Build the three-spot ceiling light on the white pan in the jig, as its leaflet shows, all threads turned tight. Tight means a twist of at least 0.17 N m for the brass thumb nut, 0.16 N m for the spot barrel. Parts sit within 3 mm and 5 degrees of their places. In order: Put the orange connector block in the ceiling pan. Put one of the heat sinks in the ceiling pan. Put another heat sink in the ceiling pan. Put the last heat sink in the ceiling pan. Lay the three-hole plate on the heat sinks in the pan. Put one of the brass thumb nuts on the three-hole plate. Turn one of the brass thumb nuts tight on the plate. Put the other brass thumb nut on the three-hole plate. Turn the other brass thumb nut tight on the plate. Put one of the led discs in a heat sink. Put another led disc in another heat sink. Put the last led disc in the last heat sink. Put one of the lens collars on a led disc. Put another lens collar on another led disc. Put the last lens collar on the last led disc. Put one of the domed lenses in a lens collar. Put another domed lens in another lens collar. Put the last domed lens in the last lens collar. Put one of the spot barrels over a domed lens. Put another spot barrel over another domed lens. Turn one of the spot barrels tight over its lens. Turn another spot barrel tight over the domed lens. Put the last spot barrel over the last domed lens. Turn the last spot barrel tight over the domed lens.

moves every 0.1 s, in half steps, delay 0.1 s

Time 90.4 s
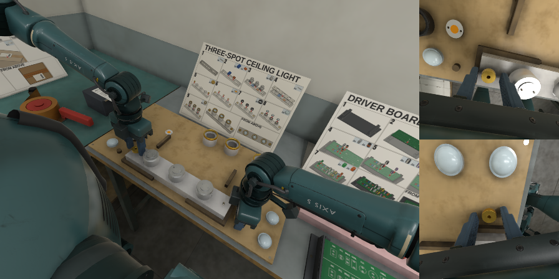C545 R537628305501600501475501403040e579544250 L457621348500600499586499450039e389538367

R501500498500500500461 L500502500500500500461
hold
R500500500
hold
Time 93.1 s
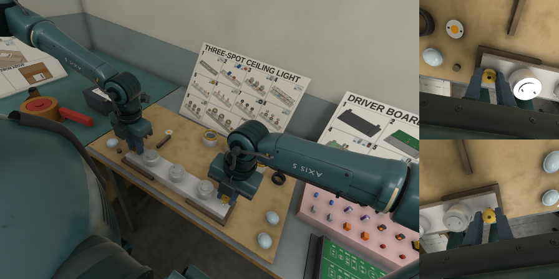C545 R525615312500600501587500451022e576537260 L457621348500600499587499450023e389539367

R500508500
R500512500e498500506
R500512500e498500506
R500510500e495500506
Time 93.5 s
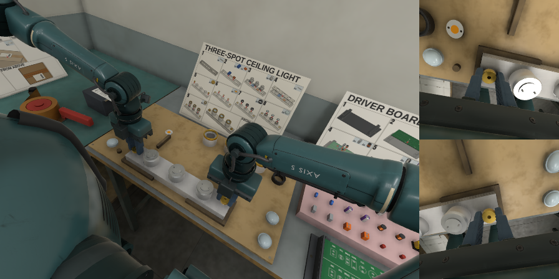C545 R525617312500600501587500451022e575537261 L457621348500600499587499450023e389538367

R500510500e496504505
R500510500
R501510498
hold
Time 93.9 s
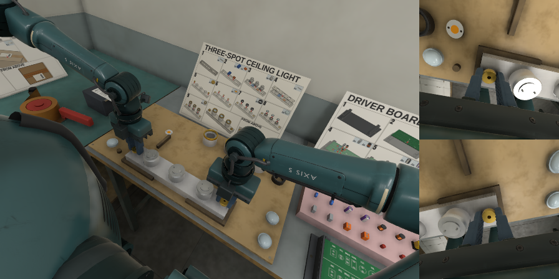C545 R525620311500600501587500451022e575538262 L457621348500600499587499450023e389539367

R500500500
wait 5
R500500500498544499508 L500500500500544500506
R500500500498586499500 L500500500500586500500
R500500500500600500500 L500500500500598500500
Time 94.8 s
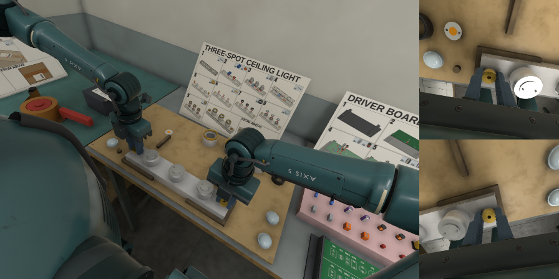C545 R525620311501600501579500439022e575539262 L457621348500600499579499438023e389539367

R500500500500602500500e500498500 L500500500500602500500e503494500
R500500500500602500500 L500500500500602500500
R500500500500602500500 L500500500500594500500
R499500502500602500500e500500500 L500500500500558500500
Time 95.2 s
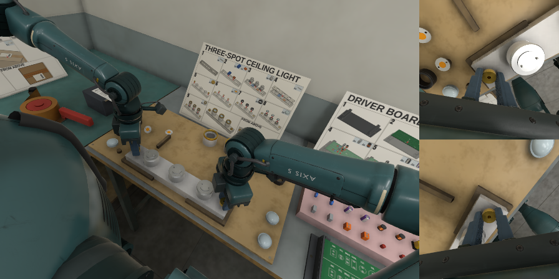C545 R525620311501600501515501401023e575539262 L457621348500600499514499401024e389539367

R499500502500600500500 L499500502500520500500
R499500502500602500500
R499500502500604500500e499496502
R499500502500602500500 L500500500
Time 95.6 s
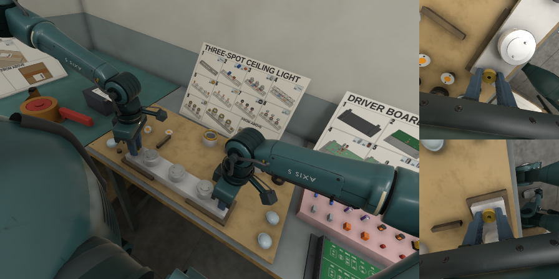C545 R525620311501600500441501419023e575540261 L457621348500600499488499401024e389539367

R499500502500600500500
R500500503500602500500
R500500503500602500500
R502498501501602498500e501498498
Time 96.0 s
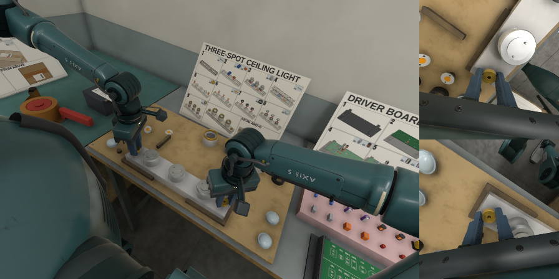C545 R525620311500600500401500484023e575540262 L457621348500600499488499401024e389539367

R502498501501604498500
R502498501500602500500
R502498501500602500500e501498498
R502498501501602498500
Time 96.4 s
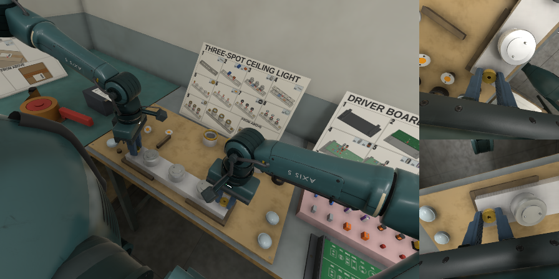C545 R525620311500600501418500558023e576541261 L457621348500600499488499401024e389539367

R502498501501604498500
R502498501500604500500e501500498
R503498500500602500500
R503498500500602500500
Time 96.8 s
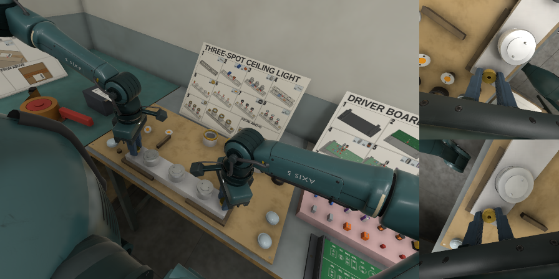C545 R525620311500600501483499599023e576541261 L457621348500600499488499401024e389539367

R503498500500596500500e497498500
R503498500498558499500
R503498500498520499500
hold
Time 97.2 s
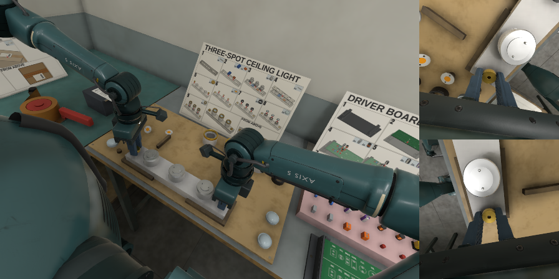C545 R525620312501600501545499589023e576541261 L457621348500600499488499401024e389539367

hold
R500500500500500500500
hold
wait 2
R501500498500456500510 L500500500500456500510
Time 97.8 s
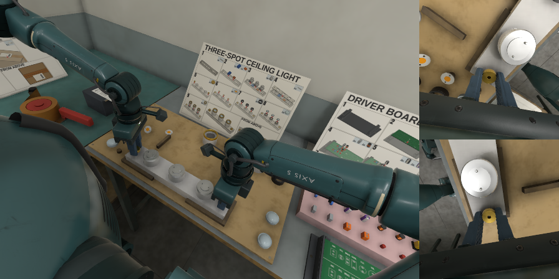C545 R525620312501600501547499588023e576541261 L457621348500600499488499401024e389539367

R503498500500412500508 L500500500500414500507
R503498500500398500500e497496500 L500500500500400500500
R500500500500398500500 L500500500500398500500e500496500
R498500499500396500500 L500500500500396500500
